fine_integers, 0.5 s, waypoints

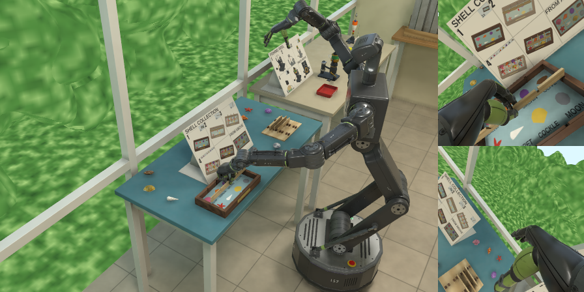R 484 -212 511, 0 0 -100, 100 0 0, 96, tips 15 -12 123, 21 106 124, 4 106 125, -13 107 122, -28 104 102. L 594 404 70, -5 -4 -100, -89 45 3, 1, tips 15 -38 125, 24 -54 125, 6 -52 126, -10 -42 58, -22 -41 53. Base. Camera 256 1972 1398, 20 -79 -57, -97 -24 0
48353,-21168,51071,-22213,-22201,29,9600,1495,-1203,12307,2111,10564,12424,395,10632,12533,-1254,10667,12163,-2815,10435,10223,59429,40358,7047,16204,-26179,94,68,1507,-3765,12518,2407,-5447,12549,606,-5219,12581,-1032,-4191,5756,-2171,-4113,5255,0,0,0

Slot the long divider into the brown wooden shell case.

48356,-21178,51067,-22213,-22193,26,9600,1492,-1200,12307,2112,10562,12425,393,10631,12533,-1256,10666,12164,-2816,10434,10224,59416,40343,5963,16199,-26181,98,0,1431,-4619,12270,2306,-5247,12488,535,-4598,12297,-1049,-4211,5732,-2137,-4112,5248,-1,-9,1
